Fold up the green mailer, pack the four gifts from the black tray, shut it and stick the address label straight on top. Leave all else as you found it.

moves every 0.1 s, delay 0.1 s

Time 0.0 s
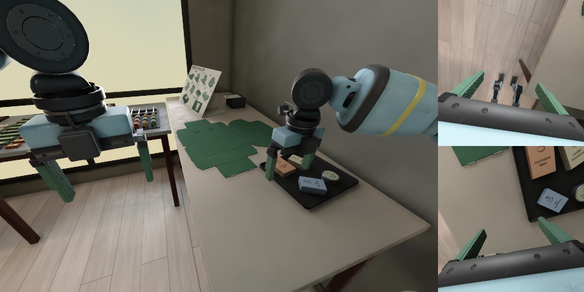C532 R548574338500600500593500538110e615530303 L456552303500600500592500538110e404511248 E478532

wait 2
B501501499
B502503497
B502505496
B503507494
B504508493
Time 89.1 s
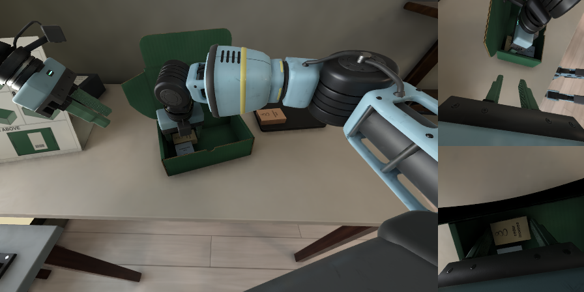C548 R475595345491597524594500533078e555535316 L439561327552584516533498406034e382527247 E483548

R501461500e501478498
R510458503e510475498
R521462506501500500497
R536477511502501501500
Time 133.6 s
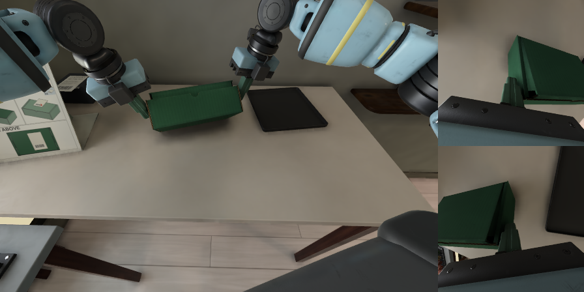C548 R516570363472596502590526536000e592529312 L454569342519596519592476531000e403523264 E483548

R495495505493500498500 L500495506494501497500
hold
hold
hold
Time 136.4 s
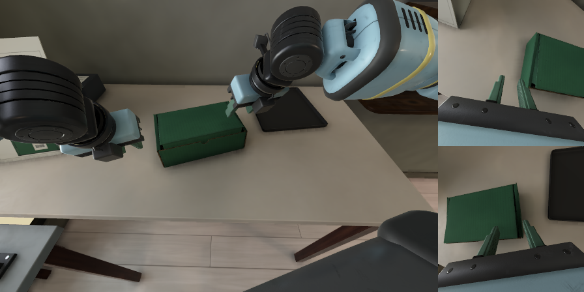C548 R513568342476588541592507539050e605529307 L451573316492588547595492530028e390512250 E483548

R455502482484503488500e432485517 Le502499501
R462507484486502490500
R477516490492501494500
R491520497497501498500
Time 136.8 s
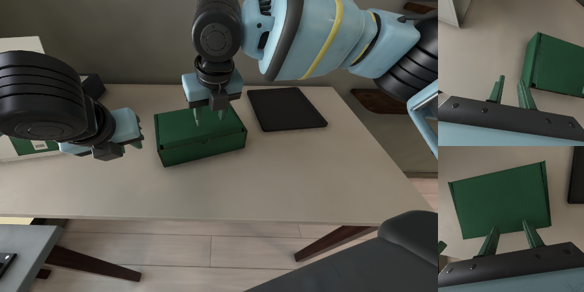C548 R495570335492598521594501535050e578523315 L451573316492588547595492530028e391511250 E483548

R498519500
R499513500
R500506500
hold
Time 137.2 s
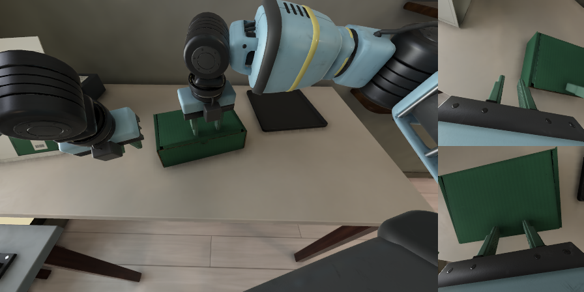C548 R494576334493598519594500534050e574527316 L451573316492588547595492530028e390511250 E483548

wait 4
R500501501
hold
hold
hold
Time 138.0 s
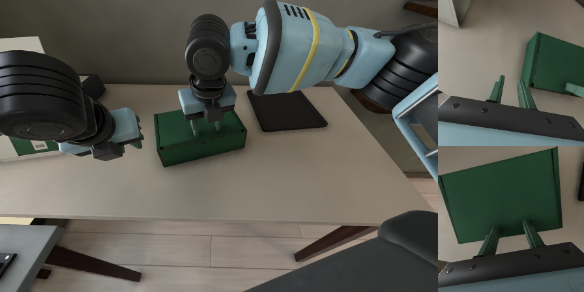C548 R494577334493598519594500534050e574527316 L451573316492588547595492530028e390511250 E483548

R500507500
R500512500
R500510500
hold
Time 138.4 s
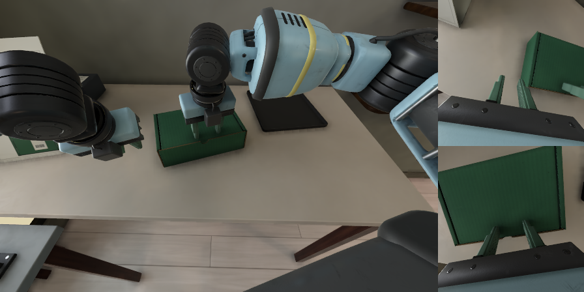C548 R494580334493598520594500534050e574528316 L451573316492588547595492530028e390511250 E483548

hold
R500488500 L499499497498500500500
R500474501500499500484e499485498 L499498495497500500500
R496469504505494499500e497480498 L498497494497500500500
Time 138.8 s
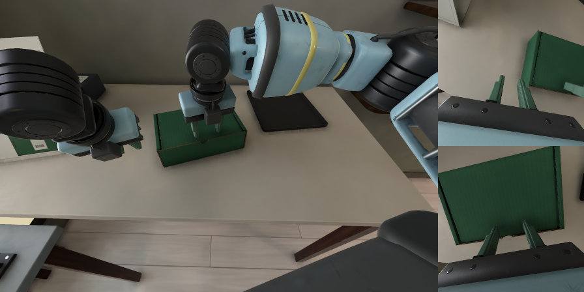C548 R494577334493598520594500534049e574528316 L451572315492589545595493530028e390511250 E483548

R492474507510489499500 L498498494497501500500
R490483511515483499500 L498498494497501500500
R489492514519478498500 L499498494497500499500
R487497514520475498500 L499498495497500499500
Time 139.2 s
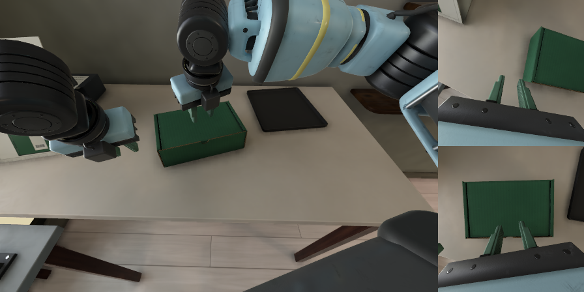C548 R491567338489593534585491551034e573522315 L450572312493591542595494530028e389510249 E483548

R486498514521475498500 L498498494496500500500
R485498514521476498500e505498499 L497497492496500500500
R485498513521476498500 L498496490495500500500
R484497513521475498500 L497495490494500500500
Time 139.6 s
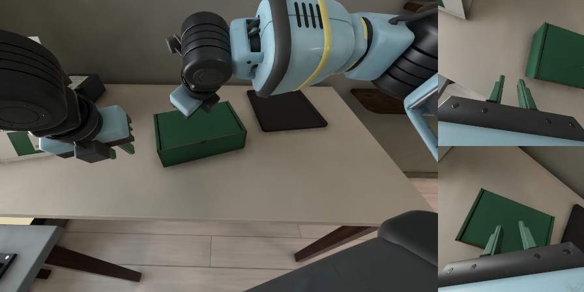C548 R485566344475580555561469573034e575521314 L449570309493593536595495530028e389510247 E483548

R485498512520475498500 L498495490494500499500
R485498512521476499500 L497496490494501499500
R484498511521476499500 L497497489494501500500
R484498511521476498500e512505499 L497496489494500500500
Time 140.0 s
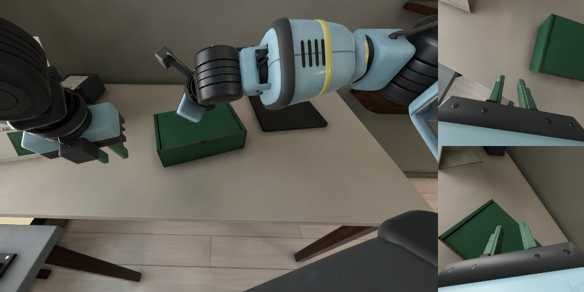C548 R478565349455562564532444576034e579524315 L448568305495596528595497530028e388509246 E483548

R484497510521475498500 L497496490495500499500e498500497
R484497509520475498500 L498497492496500499500e497507499
R485500509520476498500 L498499493496500500500e497510501
R484495509521476499500 L498496495497500500500
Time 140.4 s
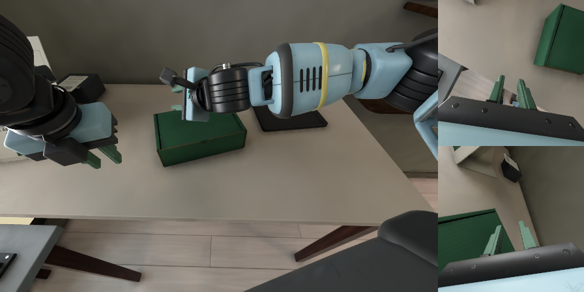C548 R471564354433544559503422562034e583527314 L447567300495598521595498530028e386510245 E483548

R485499508520475499500 L498497494497500500500
R485498507520475499500 L498498494497500500500
R485499507521476498500 L498498494497500500500
R485499506521476498500 L499498495497500499500
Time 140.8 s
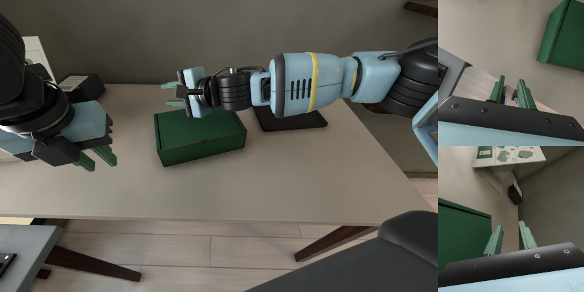C548 R464563357415530543484407532034e584530315 L446566298495598517595500530028e386510244 E483548

R487499505518477498500 L499497495497500499500
R492499502511486499500 L499499497498500500500
R498499500504495500500
R500500499 L500500499
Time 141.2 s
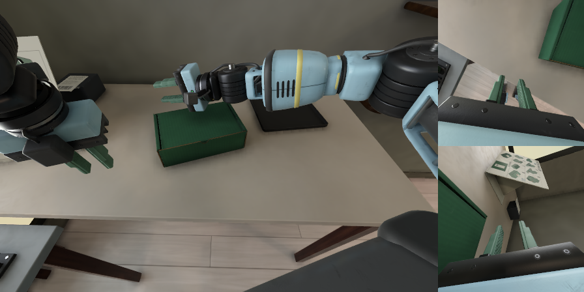C548 R460563359406525525476403506034e580531315 L446565296496599513595500530028e385510243 E483548

hold
hold
hold
R499500500
R499499500
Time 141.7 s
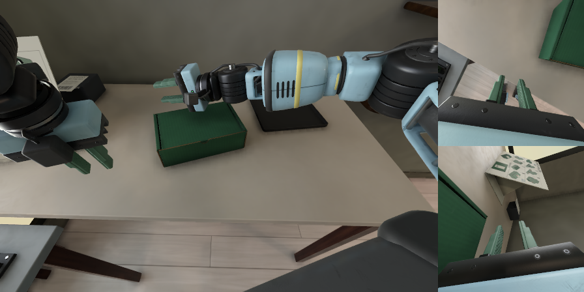C548 R460563359406524525476403506034e580531315 L446565296496599513595500530028e385510243 E483548

hold
hold
hold
B502502500
B507506502
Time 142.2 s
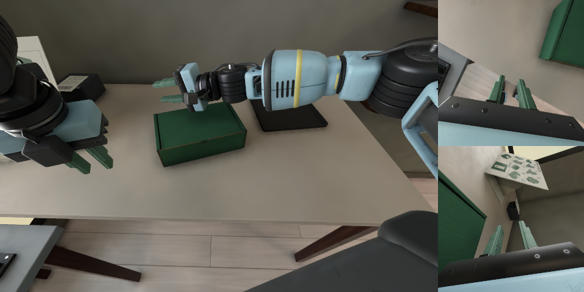C548 R460563359406524525477403506034e580531315 L446565296496599513595500530028e385510243 E483548

B515513505
B523520507
B530526509
L499501501 B536530510
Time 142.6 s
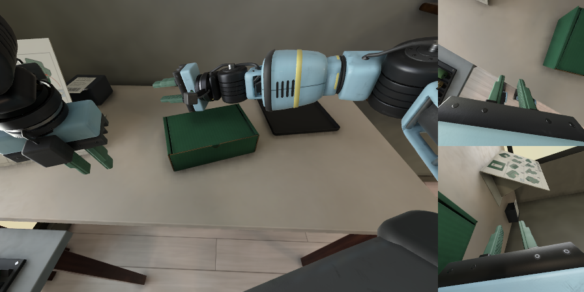C548 R460563359406524525477403506034e582531314 L446565296496599514595500530028e387510243 E483548

B539533512
B540534512
B540534512
R500500499 B539533512
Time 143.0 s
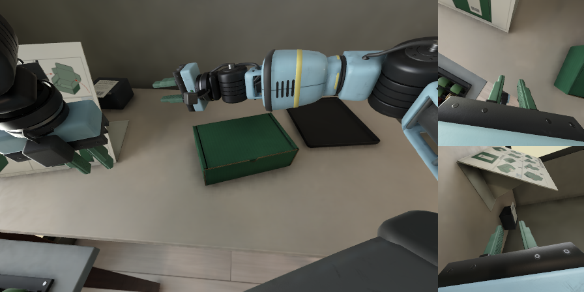C548 R460563359406524525476403506034e583531313 L446565296496599513595500530028e388510242 E483548

B535530511
B530526509
B524521507
B517515505
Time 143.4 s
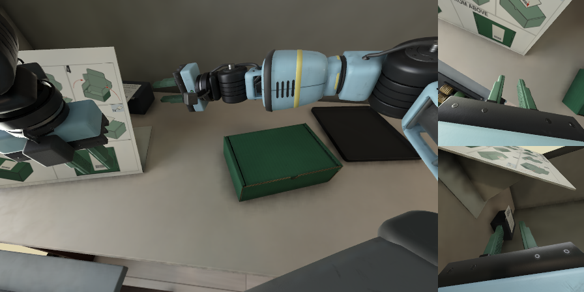C548 R460563359406524525476403506034e582531314 L446565296496599513595500530028e387510243 E483548

B509508503
hold
hold
hold
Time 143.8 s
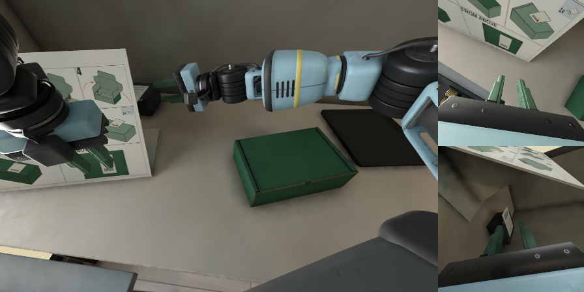C548 R460563359406524525476403506034e580531315 L446565296496599513595500530028e385510244 E483548

hold
hold
hold
hold
R491506504
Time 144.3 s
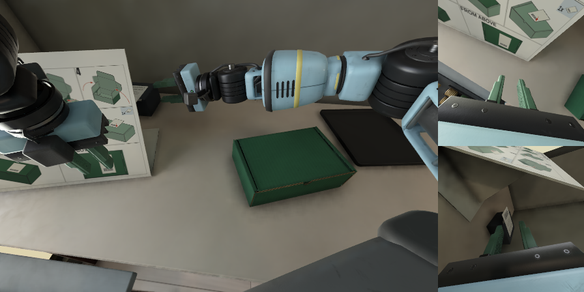C548 R460563359406524525476403506034e580531315 L446565296496599513595500530028e385510244 E483548

R482513508
R474520511
R470521513
R468522513
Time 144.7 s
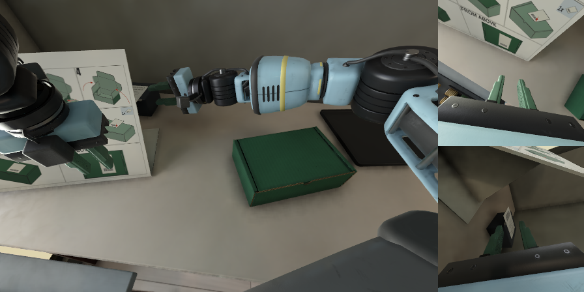C548 R453568362406524525476403506034e572535316 L446565296496599513595500530028e385510244 E483548

R468520513
R468515511
R469508509
R473503507
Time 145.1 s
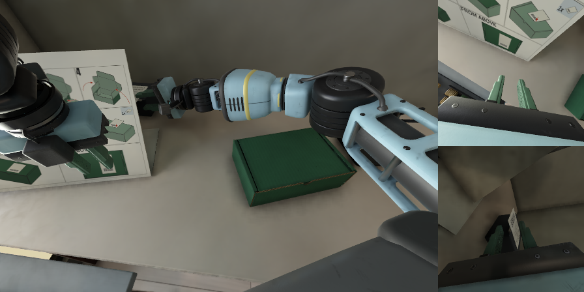C548 R439576367406524524476403506034e554543315 L446565296496599513595500530028e385510244 E483548

R478501506500500500466
R488498504
R496495501
R501494501
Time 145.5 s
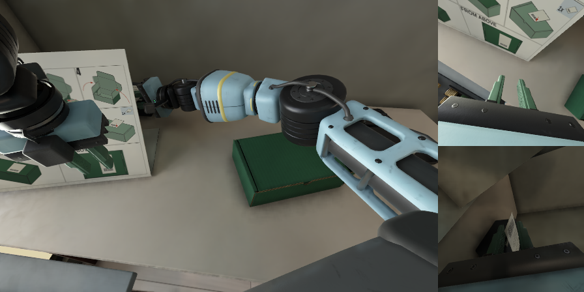C548 R430577370406524524476403506018e542544312 L446565296496599513595500530028e385510244 E483548

R501496500
hold
R500500501
hold
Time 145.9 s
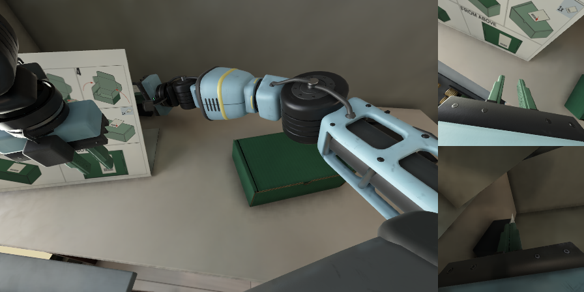C548 R430575370406524524476403506000e542543313 L446565296496599513595500530028e385510244 E483548

hold
hold
hold
R500492496
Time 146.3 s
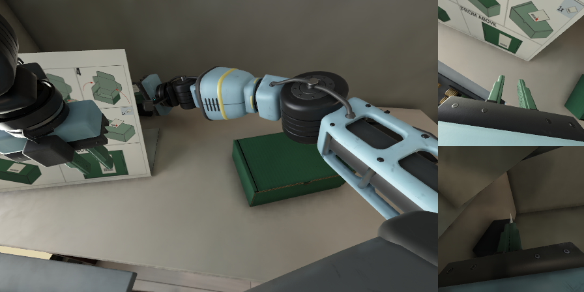C548 R430575370406524524476403506000e542543312 L446565296496599513595500530028e385510244 E483548

R502485492
R510479489
R520479487
R532481485500498500500
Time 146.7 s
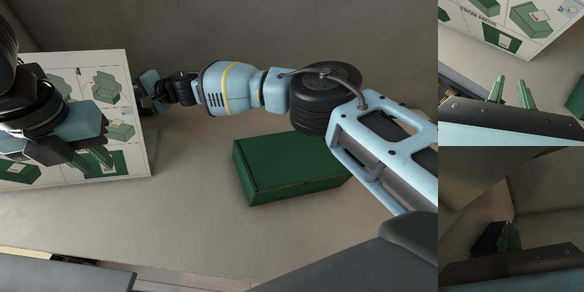C548 R431570367406524525476403506000e547538314 L446565296496599513595500530028e385510244 E483548

R540485483500496501500
R546491482500494501500
R550496480500493501500
R551498479500492501500
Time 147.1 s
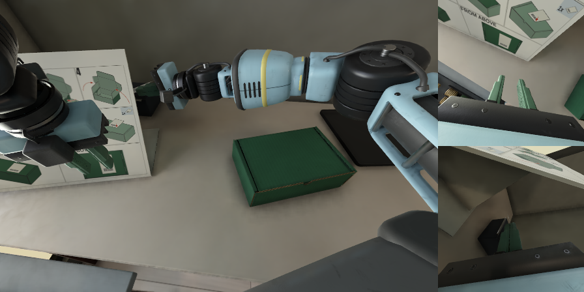C548 R448563360405523520477403505000e567532316 L446565296496599513595500530028e385510244 E483548

R549498480500492501500
R540499483499493501500
R529500488499495501500
R516501494
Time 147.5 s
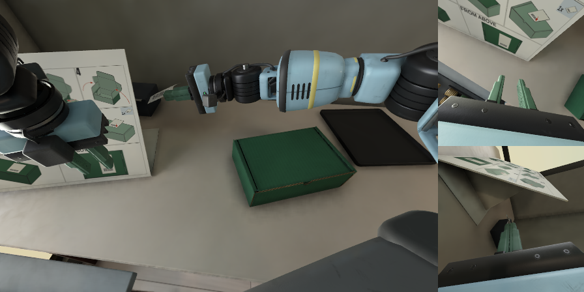C548 R468562352403522511478402503000e588532314 L446565296496599513595500530028e385510244 E483548

R505501498500498500500
hold
hold
B499499499
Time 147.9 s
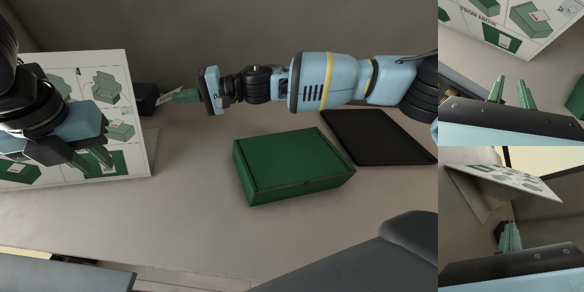C548 R472562350403521508479402503000e592532313 L446565296496599513595500530028e385510244 E483548

B496495491
B489488477
B482480462
B477474451
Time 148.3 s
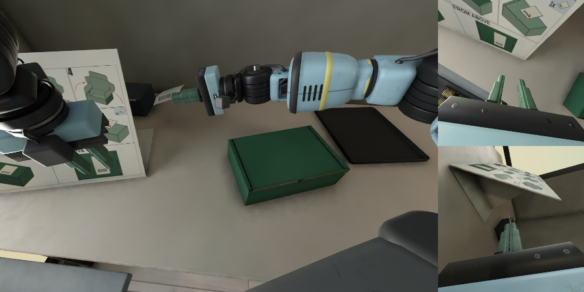C548 R472562350403522508478402503000e593532312 L446565296496599513595500530028e386510243 E483548

B475472446
B475473448
B479478456
B485484469
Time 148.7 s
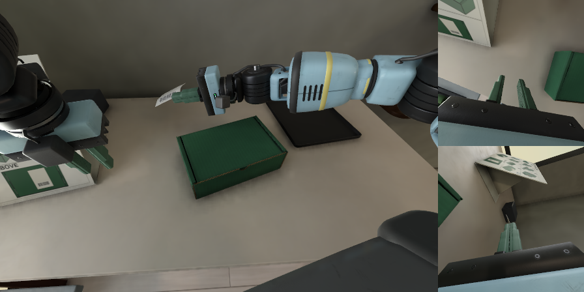C548 R472562350403521508479402503000e592532313 L446565296496599513595500530028e385510243 E483548

B493493485
hold
hold
hold
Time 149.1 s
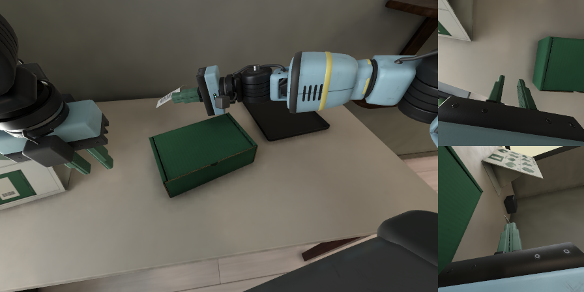C548 R472562350403521508479402502000e592532313 L446565296496599513595500530028e385510244 E483548

hold
hold
hold
hold
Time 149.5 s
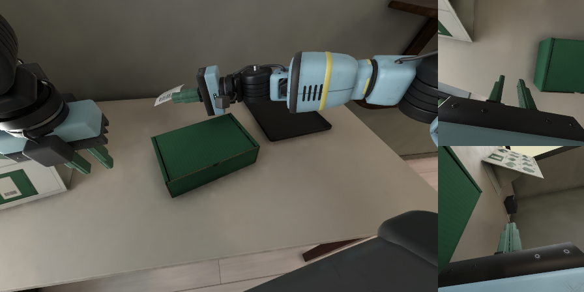C548 R472562350403521508479402502000e592532313 L446565296496599513595500530028e385510244 E483548

R509500493500497501500 L504500503499499500500
R519501486500495501500 L509499506498498499500
R529502479500492501500 L511499508498497499500
R534502474500490502500 L511499509498497499500
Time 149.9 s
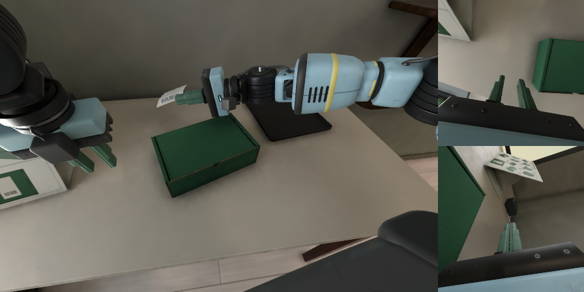C548 R476562347402521504480402502000e596532311 L448565297496599512595500531028e387510246 E483548

R537501472500489503500 L512500510498496499500
R537501472500489502500 L514499511497496499500
R537502472500489502500 L515499512497496499500
R537502472500488502500 L516499513497495499500
